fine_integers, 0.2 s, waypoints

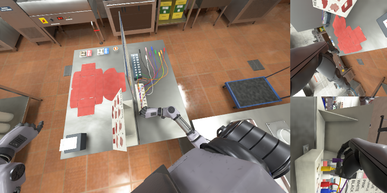R 376 -111 89, 87 25 -42, -11 93 34, 1, tips 14 34 108, 22 56 109, 5 45 63, -12 43 56, -28 40 50. L 546 431 353, 76 41 -49, -28 90 33, 71, tips 15 12 123, 26 -104 124, 5 -44 74, -11 -40 66, -27 -37 59. Base. Head -34 69. Camera 206 -32 843, 30 -20 -93, -57 -82 0
37597,-11096,8873,1033,20245,4266,131,1396,3440,10764,2169,5594,10871,500,4547,6269,-1178,4288,5556,-2780,4032,4990,54550,43065,35271,-1200,21278,5289,7125,1501,1228,12299,2582,-10438,12446,500,-4355,7419,-1130,-4012,6623,-2699,-3734,5941,0,0,0,-6007,12010

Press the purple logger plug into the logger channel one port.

37736,-11070,8673,1034,20244,4267,0,1713,4378,10332,2067,4662,10354,500,4545,6277,-1159,4297,5558,-2779,4036,4984,54551,43068,35274,-1200,21278,5289,7165,1501,1195,12310,2592,-10442,12444,500,-4396,7407,-1106,-3939,6636,-2690,-3736,5932,13,-12,1,-5998,12008
